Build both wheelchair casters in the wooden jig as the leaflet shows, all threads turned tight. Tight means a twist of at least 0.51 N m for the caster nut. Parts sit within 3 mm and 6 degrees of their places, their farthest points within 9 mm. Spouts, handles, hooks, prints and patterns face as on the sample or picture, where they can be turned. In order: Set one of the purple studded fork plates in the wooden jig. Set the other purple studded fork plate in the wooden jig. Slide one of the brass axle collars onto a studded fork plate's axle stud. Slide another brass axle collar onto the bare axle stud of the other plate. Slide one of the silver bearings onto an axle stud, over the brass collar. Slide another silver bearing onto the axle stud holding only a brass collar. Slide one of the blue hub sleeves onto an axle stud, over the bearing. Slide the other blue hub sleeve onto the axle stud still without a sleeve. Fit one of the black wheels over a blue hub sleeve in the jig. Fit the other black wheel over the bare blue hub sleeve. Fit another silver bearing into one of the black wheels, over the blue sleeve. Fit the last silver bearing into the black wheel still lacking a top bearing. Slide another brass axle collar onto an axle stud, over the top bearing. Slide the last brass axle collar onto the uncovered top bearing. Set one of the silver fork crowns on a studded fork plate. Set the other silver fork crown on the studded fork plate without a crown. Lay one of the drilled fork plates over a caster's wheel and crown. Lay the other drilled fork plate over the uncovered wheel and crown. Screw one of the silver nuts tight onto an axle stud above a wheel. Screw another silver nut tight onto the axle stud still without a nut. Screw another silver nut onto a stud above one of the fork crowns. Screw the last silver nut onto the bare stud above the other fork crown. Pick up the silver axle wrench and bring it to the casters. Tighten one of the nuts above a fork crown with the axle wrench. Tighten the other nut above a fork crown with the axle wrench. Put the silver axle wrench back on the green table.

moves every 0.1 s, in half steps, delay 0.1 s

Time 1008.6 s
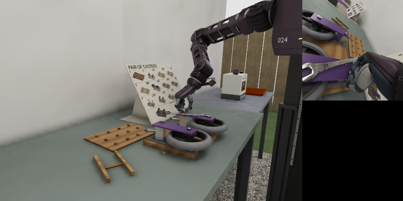C512 R538558461500600500406500465007t513523591i515549591m506538552r492534548l482533544e569477526

R502500498500424500500t501499500m500498506l501499504
R502500498500420500500m500499506
R500498498500432500500t501502500m500500505r500500504
R500498496500446502500
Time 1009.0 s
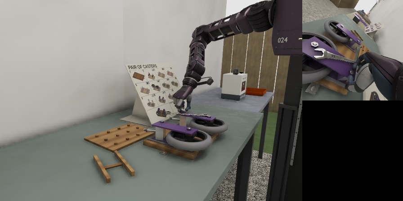C512 R539558461500600500433500425013t514521591i515557591m506536559r492534551l482532547e570473528

R500500496500454502500m500500503r500500504l500500502
R502500498500458500500r500500502
R502500498500460500500e479482488
R502500498500462500500l500500501
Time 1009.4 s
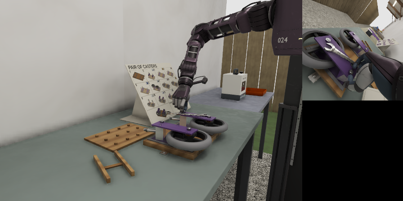C512 R539558461500600499464499407012t514522591i515557591m506536562r492534555l482532549e568470527

R500500498502460500500e485494489
R504500496502452500500
R506500495500440500500
R505498493500422500500
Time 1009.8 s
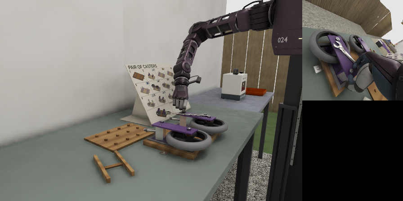C512 R539558461500600501491501400011t514522591i515557591m506536562r492534555l482532550e565469525

R505498493500402500500
R505498493500390500500
R506500495500388500500
R504500498500418500500
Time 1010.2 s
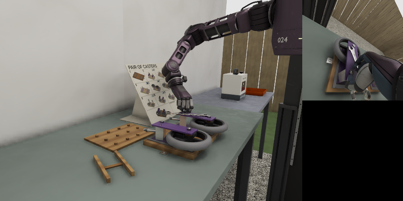C512 R539558460499600500557500418011t514522591i515557591m506536562r492534555l482532550e559473519

R502500500500462500500
hold
hold
hold
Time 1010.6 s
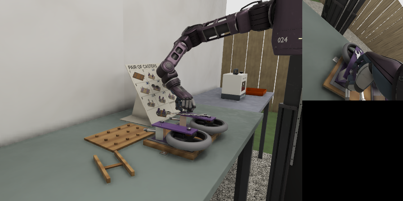C512 R540558460500600499577500436011t514522591i515557591m506536562r492534555l482532550e555475513

R502496498
R500492498
R500486498
R500480498500502500500
